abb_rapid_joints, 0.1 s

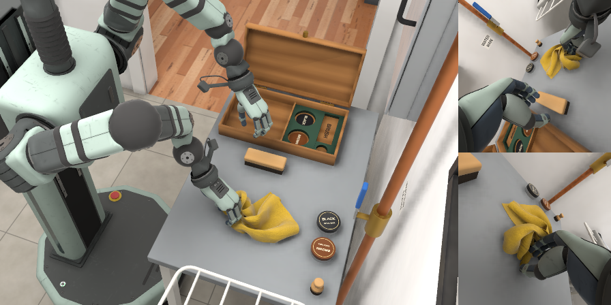R joints 124 -6 52 116 66 13 44, 451 -40 14, 2 -1 -100, 95 -30 2, 26, tips 13 19 105, 18 57 106, 3 59 106, -11 59 102. L joints 159 -12 -14 131 -35 4 -25, 445 153 116, 0 1 -100, -88 48 0, 35, tips 12 -16 105, 18 -63 105, 3 -63 105, -11 -64 102. Torso joints 590. Base. Camera 659 -640 1049, -20 59 -78, 94 33 1
T_ROB_R: MoveAbsJ [123.9,-6.2,51.8,115.9,66.0,13.1,44.1], vmax, fine, tool0;
T_ROB_R: g_MoveTo 26.0;
T_ROB_R: Set_thumb [13.0,19.3,105.0];
T_ROB_R: Set_index [17.5,57.2,105.6];
T_ROB_R: Set_middle [3.4,58.7,105.8];
T_ROB_R: Set_ring [-10.8,59.2,102.2];
T_ROB_L: MoveAbsJ [158.6,-12.2,-14.3,130.6,-35.2,3.9,-24.9], vmax, fine, tool0;
T_ROB_L: g_MoveTo 34.8;
T_ROB_L: Set_thumb [12.2,-15.5,104.5];
T_ROB_L: Set_index [17.6,-62.7,105.1];
T_ROB_L: Set_middle [3.1,-63.1,105.0];
T_ROB_L: Set_ring [-10.7,-63.7,102.4];
Set_torso [589.6];
Set_base [0.0,0.0,0.0];

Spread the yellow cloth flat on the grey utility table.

T_ROB_R: MoveAbsJ [123.3,-6.1,51.4,115.5,65.5,13.0,43.6], vmax, fine, tool0;
T_ROB_R: g_MoveTo 13.8;
T_ROB_R: Set_thumb [13.0,26.2,105.0];
T_ROB_R: Set_index [17.6,51.4,105.6];
T_ROB_R: Set_middle [3.4,53.4,105.8];
T_ROB_R: Set_ring [-10.9,53.9,102.2];
T_ROB_L: MoveAbsJ [158.7,-12.2,-14.3,130.5,-35.2,3.8,-24.9], vmax, fine, tool0;
T_ROB_L: g_MoveTo 35.0;
T_ROB_L: Set_thumb [12.4,-15.2,104.6];
T_ROB_L: Set_index [17.6,-62.6,105.1];
T_ROB_L: Set_middle [3.2,-63.3,105.1];
T_ROB_L: Set_ring [-10.7,-63.5,102.4];
